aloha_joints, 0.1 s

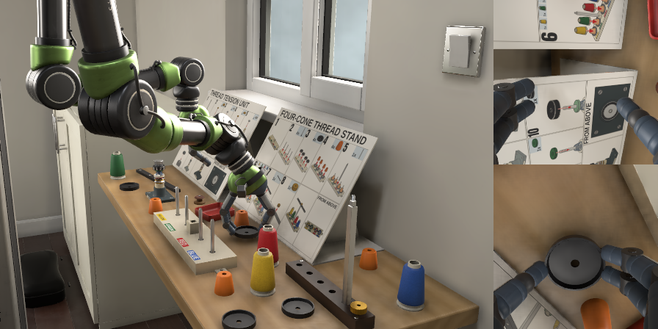R joints -42 6 72 -40 -66 -100, 442 22 27, -1 1 -100, -91 42 1, 50, tips 0 -36 145, 12 32 146, -12 32 146. L joints 15 -12 111 0 -99 -15, 463 301 152, 64 0 -77, -77 0 -64, 81, tips 0 50 146, 12 -48 147, -12 -48 147. Torso joints 726. Base. Camera 28 -1095 513, 33 90 -27, 94 -34 1
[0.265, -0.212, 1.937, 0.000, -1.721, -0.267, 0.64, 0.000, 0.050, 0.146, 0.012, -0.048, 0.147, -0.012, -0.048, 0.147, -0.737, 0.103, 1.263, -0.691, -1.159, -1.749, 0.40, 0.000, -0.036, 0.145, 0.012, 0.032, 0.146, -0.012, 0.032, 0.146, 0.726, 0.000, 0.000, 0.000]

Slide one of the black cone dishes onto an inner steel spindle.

[0.265, -0.213, 1.938, 0.000, -1.721, -0.267, 0.64, 0.000, 0.050, 0.146, 0.012, -0.049, 0.147, -0.012, -0.049, 0.147, -0.781, 0.053, 1.467, -0.650, -1.266, -1.874, 0.28, 0.000, -0.018, 0.141, 0.012, 0.018, 0.143, -0.012, 0.018, 0.143, 0.726, 0.000, 0.000, 0.000]
